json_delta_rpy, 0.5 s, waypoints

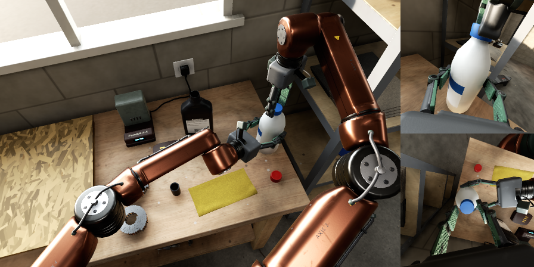R 587 -539 243, 0 0 -100, -52 86 0, 55. L 587 -537 120, 44 -85 -30, -89 -46 0, 84. Camera 100 -217 904, 56 -8 -82, -23 -97 -7

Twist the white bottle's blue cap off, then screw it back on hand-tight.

{"right": {"position": {"x": 0.0, "y": -0.2, "z": -5.3}, "rotation": {"roll": 0.0, "pitch": 0.4, "yaw": 0.0}, "grip": 0.20}, "left": {"position": {"x": 0.2, "y": -0.2, "z": -0.7}, "rotation": {"roll": 0.0, "pitch": -0.1, "yaw": 0.0}, "grip": 0.52}}
